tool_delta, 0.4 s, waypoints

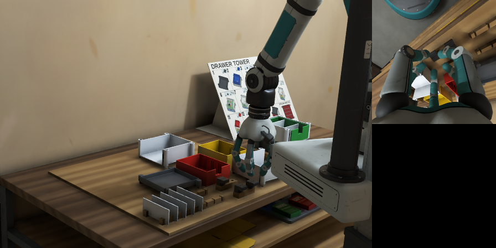R 219 561 1521, 0 100 0, -71 0 70, 40, tips 0 -28 146, 26 -9 146, 16 23 146, -16 23 146, -27 -9 147. Base. Camera 1447, 1 28 96, 100 -5 0

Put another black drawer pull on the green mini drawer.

R500501500500500500511t500493500i497501500m504504500r497505500l503501499 B500500500
